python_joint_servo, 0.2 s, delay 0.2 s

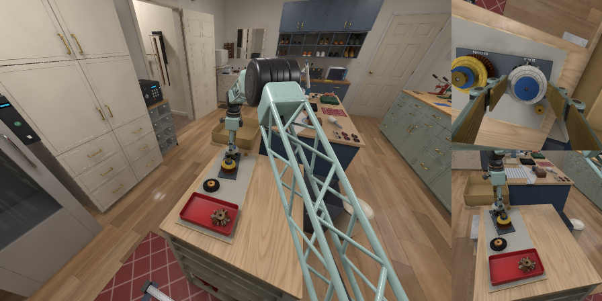R joints -31 56 61 0 63 -69, 888 525 113, 0 0 -100, 98 18 0, 87. Torso joints 154. Camera 61 242 719, 75 30 -59, 37 -93 0
arm.servo_j([-0.548, 0.983, 1.060, 0.003, 1.097, -1.209])
arm.gripper.move(0.087)
torso.move(0.154)

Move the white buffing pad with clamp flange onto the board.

arm.servo_j([-0.532, 0.926, 1.080, 0.003, 1.136, -1.225])
arm.gripper.move(0.082)
